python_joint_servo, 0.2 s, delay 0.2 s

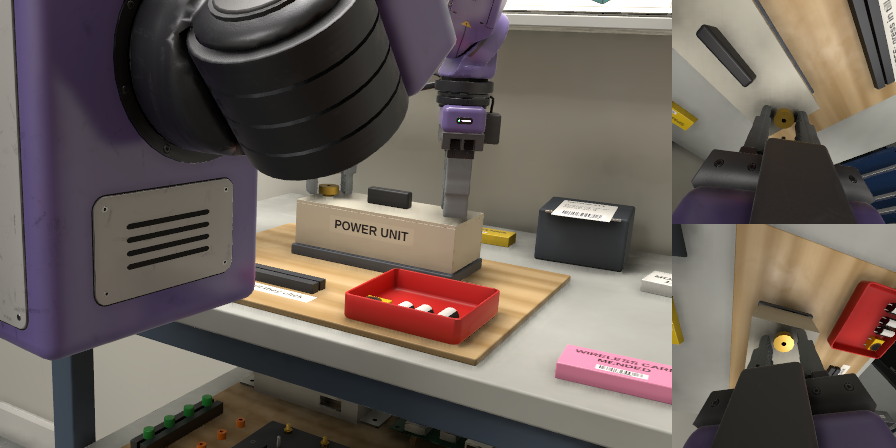R joints 128 0 31 71 -6 -75 112, 584 -73 99, 0 0 -100, -84 -54 0, 37. L joints 118 21 55 81 -34 -87 -57, 565 108 100, 1 0 -100, -77 64 0, 37. Torso joints 680. Base. Camera -258 -519 288, 78 58 -23, 61 -79 5
right.servo_j([2.227, 0.004, 0.546, 1.239, -0.113, -1.312, 1.950])
right.gripper.move(0.037)
left.servo_j([2.058, 0.372, 0.968, 1.415, -0.601, -1.514, -0.999])
left.gripper.move(0.037)
torso.move(0.680)
base.move(0.000, 0.000, 0.000)

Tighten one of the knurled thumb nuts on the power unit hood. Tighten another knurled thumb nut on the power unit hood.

right.servo_j([2.133, 0.129, 0.748, 1.242, -0.342, -1.404, 1.098])
left.servo_j([2.189, 0.261, 0.751, 1.413, -0.429, -1.372, -0.138])
